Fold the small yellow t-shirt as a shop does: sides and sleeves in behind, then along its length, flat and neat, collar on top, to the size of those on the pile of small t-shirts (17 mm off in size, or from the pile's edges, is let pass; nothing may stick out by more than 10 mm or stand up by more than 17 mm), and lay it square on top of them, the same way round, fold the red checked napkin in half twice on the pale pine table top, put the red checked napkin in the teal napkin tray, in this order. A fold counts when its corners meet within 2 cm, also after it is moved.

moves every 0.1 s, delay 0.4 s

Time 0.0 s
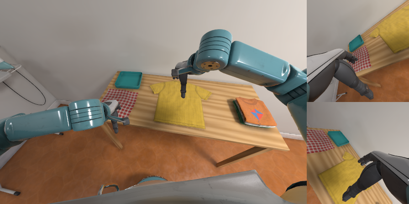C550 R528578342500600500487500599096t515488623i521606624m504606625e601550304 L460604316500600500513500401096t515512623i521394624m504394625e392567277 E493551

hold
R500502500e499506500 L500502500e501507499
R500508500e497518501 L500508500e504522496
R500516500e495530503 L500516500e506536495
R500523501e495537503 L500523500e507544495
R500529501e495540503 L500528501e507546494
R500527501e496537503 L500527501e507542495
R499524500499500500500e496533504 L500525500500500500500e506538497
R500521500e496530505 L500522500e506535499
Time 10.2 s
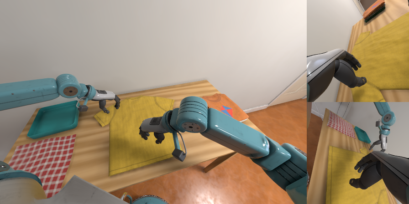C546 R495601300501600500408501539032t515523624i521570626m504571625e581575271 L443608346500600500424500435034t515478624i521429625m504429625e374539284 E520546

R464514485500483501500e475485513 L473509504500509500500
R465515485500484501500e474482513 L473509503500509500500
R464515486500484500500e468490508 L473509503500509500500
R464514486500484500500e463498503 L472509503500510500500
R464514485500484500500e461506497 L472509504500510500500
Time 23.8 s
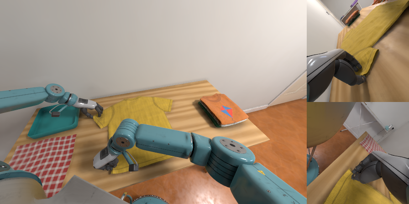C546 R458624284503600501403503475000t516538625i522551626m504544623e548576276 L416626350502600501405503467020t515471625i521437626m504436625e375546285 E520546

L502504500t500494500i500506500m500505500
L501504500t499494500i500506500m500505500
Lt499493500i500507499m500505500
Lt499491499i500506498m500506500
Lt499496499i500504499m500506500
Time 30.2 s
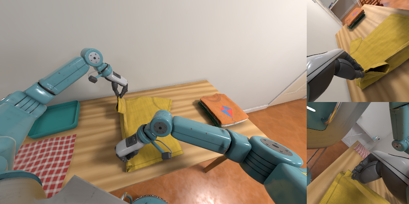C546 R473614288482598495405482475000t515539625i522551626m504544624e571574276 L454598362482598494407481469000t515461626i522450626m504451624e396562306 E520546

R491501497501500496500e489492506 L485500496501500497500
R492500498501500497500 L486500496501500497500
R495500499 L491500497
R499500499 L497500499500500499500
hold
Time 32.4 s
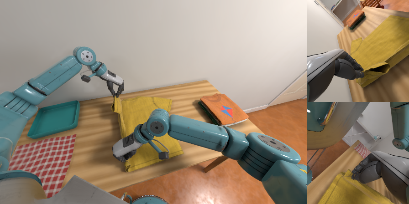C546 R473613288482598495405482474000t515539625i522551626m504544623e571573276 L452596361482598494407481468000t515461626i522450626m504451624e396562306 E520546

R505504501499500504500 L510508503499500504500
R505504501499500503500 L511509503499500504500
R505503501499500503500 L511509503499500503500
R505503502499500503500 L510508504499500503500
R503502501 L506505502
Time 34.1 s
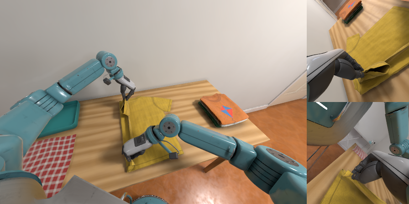C546 R477617290470595492408469475000t515539625i522551626m504544623e576580270 L463605364470595490410468469000t515461626i522450626m504451624e408566313 E520546

R504504501500500503500 L510510503499500504500
R504504501500499503500 L509509503499500504500
R504504501499499503500 L509509503499500503500
R503503501499500503500 L509510503499500503500
R503503501499500503500 L510510503499500503500
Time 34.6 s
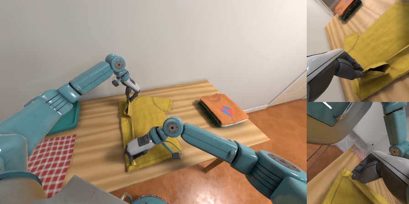C546 R479619290465593491410464476000t515539625i522551626m504544623e578583267 L468610366465593488412463470000t515461626i522450626m504451624e415567316 E520546

R504504501499500503500 L510509503499500503500
R504504501499500502500 L510510503500500503500
R504504501499500502500 L509510503500500503500
R504504501499500503500 L509510503499500503500
R504504501499500503500 L510509503499500503500
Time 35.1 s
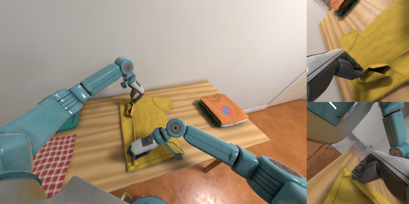C546 R481621291460591489412458476000t515539625i522551626m504544623e579585265 L472615367459590486415457471000t515461626i522450626m504451624e423568318 E520546

R504504501500500503500 L510509503499500503500
R503504501500500503500 L509510503499500503500
R503504501499500503500 L509510503499500503500
R504503502499499502500 L510510503499500503500
R504503501499499502500 L509509503499500503500
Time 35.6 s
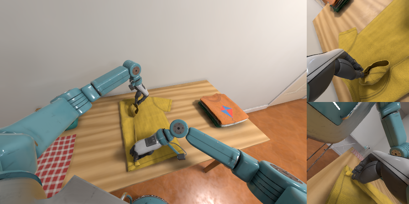C546 R483623291456589488414454476000t515539625i522551626m504544623e579588262 L477620369454588484417452472000t515461626i522450626m504451624e431569320 E520546

R502502500 L506506502
L502502501500501501500
L500500500
hold
hold
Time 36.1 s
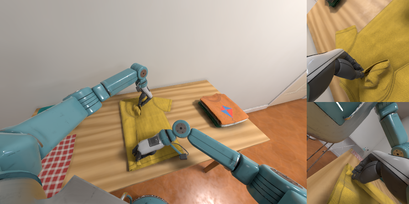C546 R484624292452587486417450476000t515539625i522551626m504544623e579590261 L481624370450585482420447473000t515461626i522450626m504451624e439569321 E520546

hold
R497498499501501499500 L494494498501499498500
R494495498501501497500 L488487496501499496500
R492493498501500496500 L484484495501500495500
R491493498502500495500 L484485495501500496500
R492493498502501495500e500489510 L485485495502500496500e474496496
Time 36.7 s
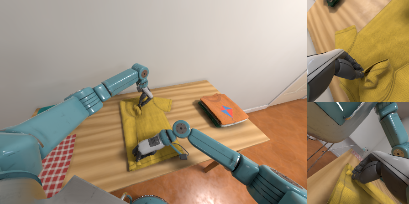C546 R484624292452587487416451477000t515539625i522551626m504544623e579589261 L481623370450585483419448473000t515461626i522450626m504451624e437569321 E520546

R493494498501501496500 L485485495502500496500
R493493498501501496500 L484484495501500495500
R492494497502500495500 L484485495501500495500
R492493497502500495500 L485485496501500496500
R492494498501500496500 L485485495501500496500
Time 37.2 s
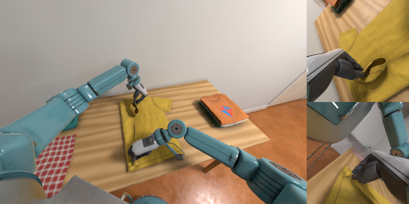C546 R480621291460591489412458477000t515539625i522551626m504544623e579585265 L473615367458590486415455471000t515461626i522450626m504451624e423568319 E520546

R492495498501500496500 L483487495501500495500
R491496498502500495500 L482489495502499494500
R491497497502500494500 L481490494502500493500
R491497497501500494500 L481490494502500493500
R491498497501501494500 L481491494502500494500
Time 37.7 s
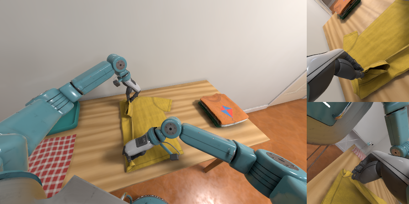C546 R476618290467594492409466476000t515539625i522551626m504544624e576581270 L465608365465593489412464470000t515461626i522450626m504451624e412566315 E520546

R490498497502500495500 L481491494502500494500
R490497497502500495500 L481490494502500494500
R491497497501500495500 L480490495502500494500
R491497497501500494500 L481490495502500494500
R492498497501500495500 L483491495501500494500
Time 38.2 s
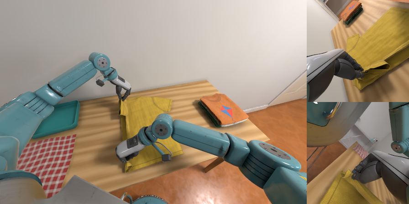C546 R472617288477597495406477475000t515539625i522551626m504544623e571576274 L455603362477597492408476469000t515461626i522450626m504451624e399564308 E520546

R499498500500500500500 L497495499499500499500
R507500503499500506500 L512499504498500506500
R512500504498500509500 L522501507497500509500
R512501503497500510500 L522501507497500509500
R509503503498500508500 L519506505497500509500
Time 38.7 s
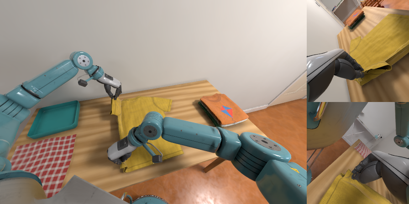C546 R469615287483599496405483475000t515539624i522551626m504544623e567573277 L449599360484599494407483468000t515461626i522450626m504451624e391561302 E520546

R507505503498500507500 L517513505497500510500
R506506502498500506500 L516517505497500510500
R506506502498500506500e507507493 L516517505497500509500
R506506502499500505500e507507493 L516517505498500509500
R506506502499500505500e505509491 L516517505498500509500
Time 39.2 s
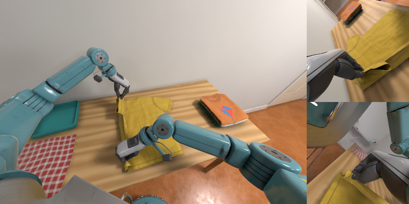C546 R473616289470595493408469476000t515539624i522551626m504544623e573579271 L458601363469594489411467470000t515461626i522450626m504451624e404564312 E520546

R505505501498500506500e504510490 L516517505497500509500
R505505502498500506500 L515516504497500509500
R505506502499500505500 L514516504497500508500
R504506501499499504500 L514515504498500507500
R504506501499499504500 L514515504498500507500
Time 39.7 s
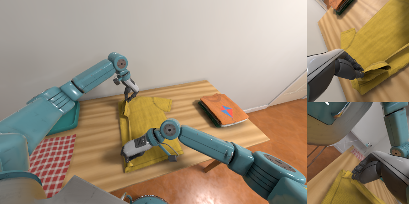C546 R476619290459591489412458477000t515539624i522551626m504544623e576584267 L466611365452586484418450472000t514461626i521450625m504451624e419566318 E520546

R504506501499499504500 L513515504498500507500
R505506501499500504500 L513515504498500507500
R504506501499500504500 L513515504498500508500
R504506501499499504500 L514515504498500508500
R503506501499499504500 L513514504498500507500
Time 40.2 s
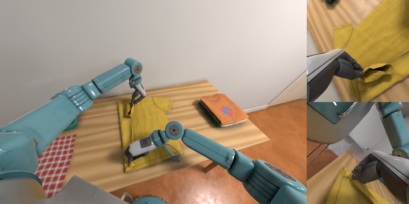C546 R477622290453587488416451477000t515539624i522551626m504544623e577588263 L472618367442579480425439474000t514461626i521450625m504451624e433567321 E520546

R502504501 L508509502
hold
hold
hold
hold
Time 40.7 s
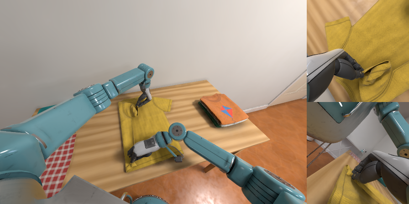C546 R479625291447584486420445477000t515539624i522551626m504544623e576591260 L478625369433571477433429477000t514461626i521450625m504451624e449565322 E520546

R501499500t504534482i497476487m501493495 L500499500t505462481i497523488m501509495
Rt502517492i498491495m500505499 L501499501t503481491i499506497m500499498
R502499501t500496499i500510500m500517502 L502498501t501504498i500490500m499487501
R502498501t499488500i500516500m499519502 L502498500t500512499i500483501m498486500
Rt500484501i500515499m500519502 L501498500t501515500i499481500m499485501
R501498500t500489501i500509499m500510500 L501498500i499489499m499491500
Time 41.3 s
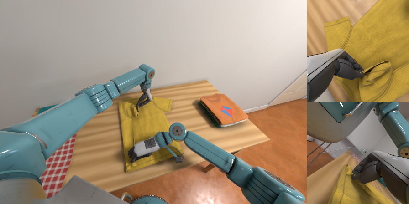C546 R479624291447584486419445477000t516539624i522551626m505545624e576591260 L478624369433571477433430477000t515461626i522450626m506451625e449565322 E520546

Rt500496501i500502500m500504500 Lt500504500i500498499m500493501
R502499501i500499500 L502499500m500495501
R502498501m500499500 L502499501t500499500
Ri500499500 L502499501m500496501
R502498500 L501499500m500497501
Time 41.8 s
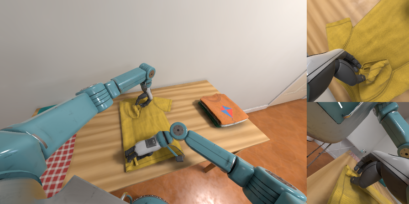C546 R480624291447584486419445477026t515527624i521568625m504567625e577591260 L479623369433571477433430477025t515474624i521432625m504435624e450565322 E520546

L501499500
L501499500m500498501
Lm500499501
hold
Lm500500501
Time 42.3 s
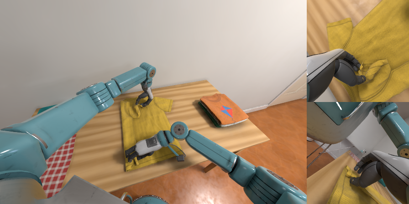C546 R481623291447584486419445477025t515527625i521567625m504567625e578591260 L479622369433571477433430477026t515473624i521433625m504432625e450564322 E520546

Lm500501500
hold
Lm500502499
hold
R501498501t500496499i500504500m500504500 L501498501t500504500i500496500m500497499
R502494501 L504495501
R504491501 L507492502m500497500
R504490501t500499500 L507492502
R507490502500500498500 L507491502501500497500
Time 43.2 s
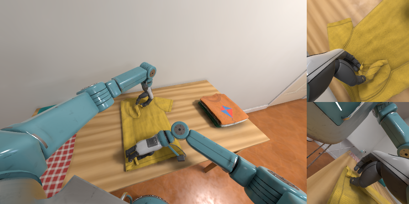C546 R481623291447584486419445477026t515526625i521567625m504567625e578591260 L480622369433571477433430477026t515473624i521433625m504433625e451564323 E520546

R512489503501500494500 L509490502502500492500
R517489504502500490500 L510488502504500488500
R519489505503500489500 L510488502505500486500
R519489505503500490500e515478511 L510489502505500486500
R519489505502500490500 L510489502504500486500
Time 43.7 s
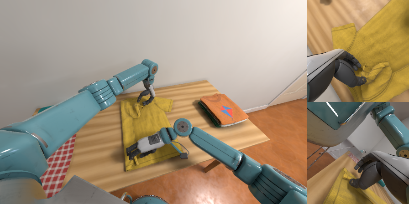C546 R485617292450586486417449477032t515523624i521570625m504570625e581587262 L484618370437575478429434476032t515477624i521429625m504430625e452562323 E520546

R520489505502500489500 L510489502504500486500
R520489505503500489500 L510488502505501486500e481502498
R514491503502499492500 L508491502504501489500
R507496502501500496500 L504495501502500494500
hold
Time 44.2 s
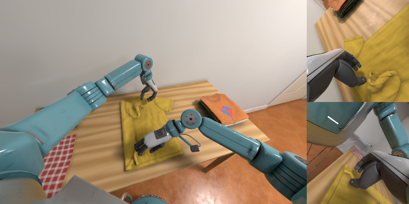C546 R496612295468594491409467475032t515523624i521570625m504570625e589576267 L490612372458590485415456471033t515477624i521429625m504430625e441565323 E520546

hold
hold
R489502496501500497500t500505500i500495500m500495500 L487502496501500496500t500494500i500505500m500505500
R478504491502500493500 L474504492503501491500i500510500
R472505489502500491500i500495500m500495500 L466505490503501489500i500507500m500505500
R472505489502500491500t500504500i500495500m500495500 L467504490503501488500t500495500i500505500m500505500
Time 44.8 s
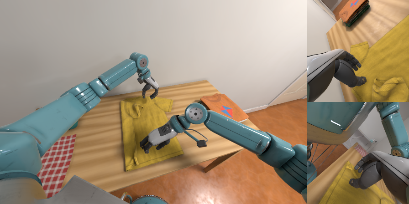C546 R500610296475597493407474474032t515523624i521570625m504570625e591572268 L493610372467594489411466470033t515477624i521429625m504430625e437565322 E520546

R474506489503500492500t500504500i500495500m500495500 L469505490503501488500i500502500m500505500
R474505489503501492500t500504500 L468505490504501489500t500500499i500501500m500501500
R473505489503501492500m500499500 L468505490504501489500t501493498i499506499m500503499
R475506490502500492500t501511497i500492498m500496499 L470505491503501489500t500499500i500501500m500501500
R482508494502500494500t500501500i500498500m500499500 L478509493501501493500t500495499i500503499m500502499
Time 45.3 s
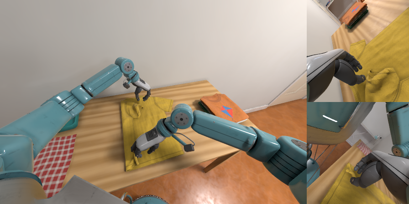C546 R488613291489599497404489474018t515530624i521563625m504563625e581569275 L478612368486599495406485470016t515469624i521438625m504437625e415572313 E520546

R490511497501500496500i500501500 L487513496t501488496i500507497m500504498
R495512498501500497500i500504501m500502501 L492515497500500499500t500501501i500498501m500500501
R496512498501500497500 L493515498t500501500i500499500m500500501
R496511499m500501500e494510497 L495514498t499508503i500494502m500498501
R499512499e497514494 L498513499m500499500
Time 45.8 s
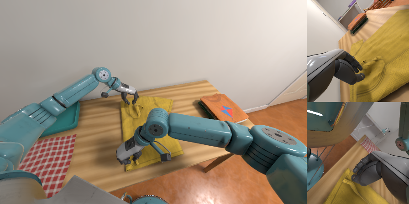C546 R478616287501600500403501474007t516536623i521557625m504559625e569567279 L466615364500600500404500471010t515465623i521442624m504440625e400573303 E520546

R500513500 L500513500
R500512500 L500512500
R500507500 L500508500
hold
hold
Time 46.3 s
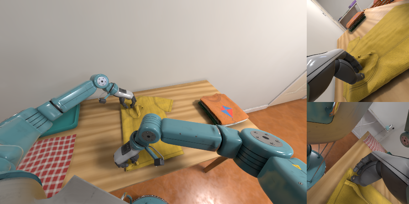C546 R476622286504600501404504474013t515533624i521560625m504561625e566571277 L464623363501600500404501471013t515467624i521440625m504439625e399575301 E520546

R500500500
hold
R500501500
L500501500
R500502500
R500502500 L500502500
R500502500 L500502500
L500503500
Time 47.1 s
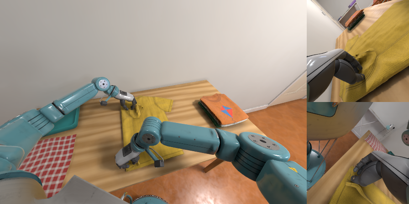C546 R476625287504600501404504474013t515533624i521560625m504561625e566573277 L464625363501600500404500471014t515468625i521439625m504439625e399576301 E520546

R500501500
R500502500 L500502500
hold
hold
Ri500501500 Lt500499499
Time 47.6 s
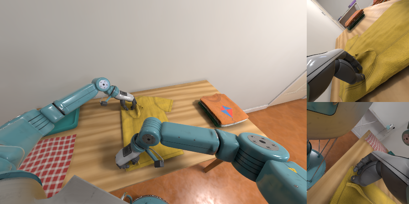C546 R476626287504600501404504474013t515533624i521560625m504561625e566573277 L464626363501600500404501471013t515468625i521439625m504439625e400577301 E520546

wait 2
Lm500499501
hold
Rt500496500i500504500m500503501 L500502500t501504501i500496500m500495501
R502501500t500489500i500511500m500510501 L501502500t501511500i500489500m500488500
R503501501t500482500i500518500m500518500 L502502501500500499500t501518500i500481500m500481500
R503500501500500499500t500478499i500521499m500521499 L504501501t500525499i500475499m500475499
R503500501t500481499i500513499m501519499 L504501500t500530499i500472498m500472498
R503501501500500499500i500502500m500505500 L503502500t500532497i500471496m500471496
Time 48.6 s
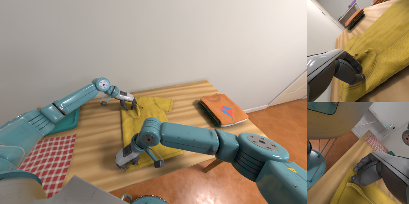C546 R476626287504600501404504474016t515531624i521562625m504562625e566573277 L464626364501600500404501471015t515468624i521438625m504438625e400577301 E520546

R503501501t500502501i500496501m500496501 L503501501500500499500t500532495i500474496m500472495
R503501501t500507501 L503501501t501527493i500486499m500480498
R503501501m500496500 L503500501t500518494i500499503m500498503
R504501501m500498500 L503500501i500506503m500508504
R504501501t500503500 L503501501t499493503i500507503
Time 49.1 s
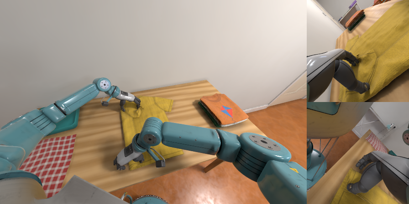C546 R478626287506600501404506474059t515507624i521581625m504583625e567573277 L466626364502600500404502471096t516510622i521395622m504395622e401577301 E520546

R503501501m500499500 L503501501t499482507i500509503m500505502
R503501501i500499500 L503501501t499473509i500511503m500505502
L504502501t500471507i500516502m500508501
L504502501t500483504i500510501m500506500
L503503501t500493501i500503499m500502499
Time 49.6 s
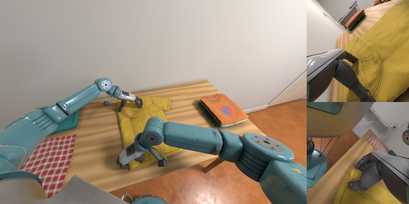C546 R480626287505600501404505474049t515515624i521579626m504579625e568573276 L467627364503600500404502471096t516523619i521397625m504395625e402578302 E520546

R500502501 L503503501t500499500
L503503500t500501500i500497499
L504502501
R501501501t500499500 L504501501t501500500i500498499
L503501501t501500499i500498499
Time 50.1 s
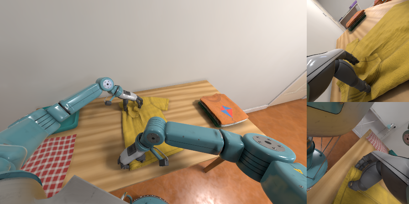C546 R480626288505600501404505474048t515516624i521579626m504578625e568573277 L469626365502600500404502471080t515501626i521410627m504402625e403578303 E520546

L504501501
L504501501
L504501501m500501500
Ri500499499 L504501501i500501500
L504501501
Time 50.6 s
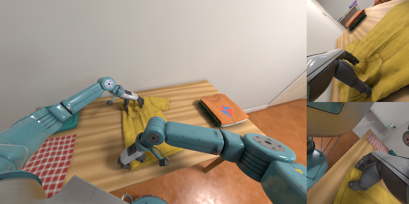C546 R480626288505600501404505474048t515516624i521579626m504578625e569573276 L470626365502600500404502471086t515505625i521407626m504401625e405578303 E520546

L503501501m500501500
L503501501
Rt501499500i500501501 L503501501
L503501501m500501500
L503501501
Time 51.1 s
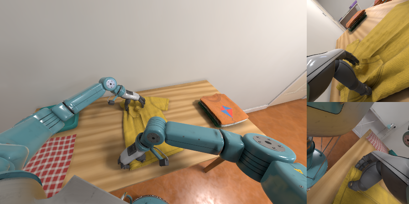C546 R480626288505600501404505474047t515516624i521577625m504578625e569573276 L472626366502600500404502471086t515505624i521407625m504402625e406579304 E520546

L503501501
Li500501500
hold
hold
Lt500497500
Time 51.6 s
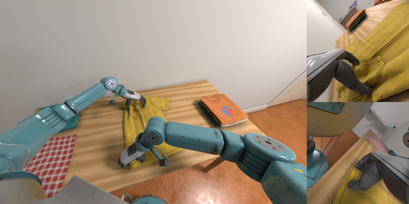C546 R480626288505600501404505474048t516515624i521578625m504578625e569573276 L474626366502600500404502471085t515505624i521407625m504403625e407579305 E520546

Rt499500500
L499501500501500499500
L498501500501500498500t500497501i500501500m500501500
L497500500501500497500
L497501499501500497500t500499500i500495500m500499500
L497501499501500497500t500506500i500489500m500493500
L497501499501501497500t500509499
L496502499501501497500t500509498i500494499
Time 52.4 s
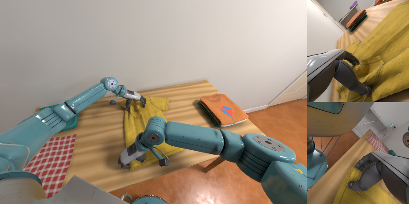C546 R480626288505600501404505474048t515515624i521578625m504578625e569573276 L474626366504600501404504471083t515504624i521408625m504404625e406579304 E520546

L496501499501500496500i500499500m500498500
L496501499
Rt500500501 L496502499
L496502499
L496502499t500500499
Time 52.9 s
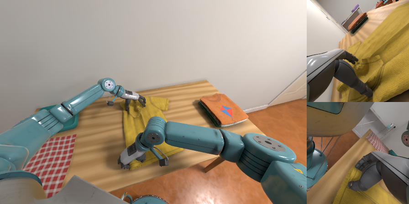C546 R480626288505600501404505474048t515515624i521578626m504578625e569573276 L472625366508600503405509471096t515511623i521397625m504397625e404580302 E520546

L495502499t500499500
L495502499t500498500
Rt500500499i499500499 L495502499t501497500
L495502499t501497501
L496502499t501496501
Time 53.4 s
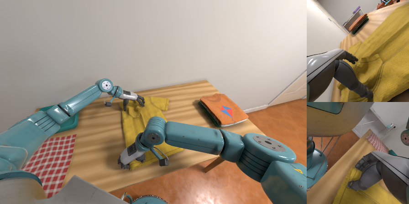C546 R480626288505600501404505474048t515515625i521578626m504578625e569573276 L471625365510599503405511471096t515511623i521397625m504397625e402579301 E520546

Lt501497501
Rt501500500i501500501
hold
Rm500501500
hold
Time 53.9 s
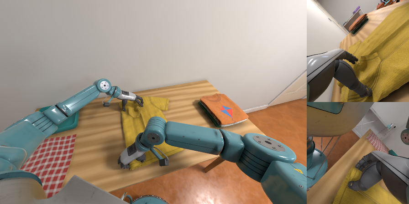C546 R480626288505600501404506474048t515515624i520578625m504578625e569573277 L469625365510599503405510471095t515506624i521397625m504397625e401579300 E520546

hold
hold
hold
Rm500499500
Rt499500500
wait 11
Rt500500501
hold
hold
hold
Rt500500499i500500499
hold
hold
hold
Ri500500501
Rm500501500
hold
hold
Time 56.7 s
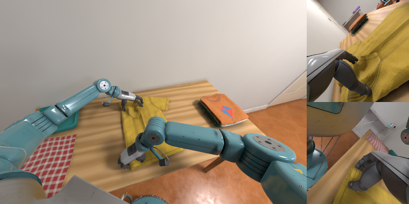C546 R480626288505600501404505474048t515515624i521578625m504579625e569573276 L469625365510599503405510471094t516505624i521397625m504397625e401579300 E520546

hold
hold
hold
Rm500499500
hold
hold
hold
hold
hold
hold
Rt501501501 Lt501499500
hold
hold
Lt501500500
Ri500501500
hold
Rt500500499
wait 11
Rt499499500
hold
hold
hold
Rt500500501
hold
hold
hold
hold
hold
Rt500500499
hold
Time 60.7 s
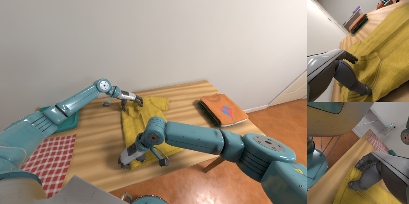C546 R481627288505600501404506474048t515515624i521578625m504578625e569573276 L469625365510599503405510471094t516505624i521397625m504397625e401579300 E520546

hold
hold
Rt501500500
hold
Ri500500499
hold
Ri501500500
Ri500500501
Rm500501500
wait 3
Rt500501501
L500501500
R500497500 L500498500
R500494500 L500495500
R500492500 L500492500
R501490501t500500499 L501490500t500502500
R503486501 L503486501t499504500
R505483502 L506483502
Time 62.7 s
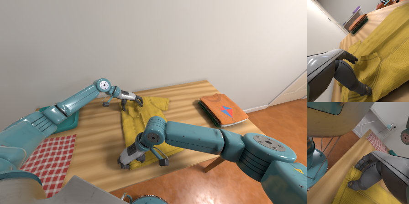C546 R480625287506600501404506474048t515516625i521578626m504579625e569572277 L469624365510599503405511471094t516505624i521397625m504397625e401578300 E520546

R507482502t500499500 L507482502
R506484502 L506485501
R503491501 L503491501
hold
R500500500
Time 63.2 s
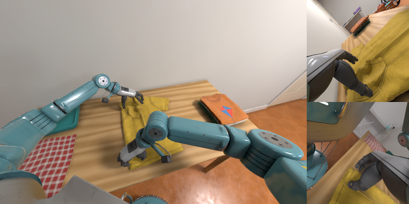C546 R483618288506600501404506474048t515516624i521578626m504579625e571569278 L471617365510599503405511471096t516509624i521397625m504397625e401576302 E520546

L500500500
Rt500501500i500498500m500499500 Lt500498501m500501500
R507499502t500505500i500495500m500495500 L508499503500499500500t500490501i500506500m500507500
R516498505i500495500 L518498506499498501500t500486501i500511500m500512500
R522497508500499501500t500505500i500494500m500495500 L525497509499498502500i500511500m500512500
R523497509t500504500i500495500m500495500 L526496509499498502500t500491499i500511500m500512500
R522497508499499501500t500504500m500495500 L525496509500497502500t500490499i500512500m500512500
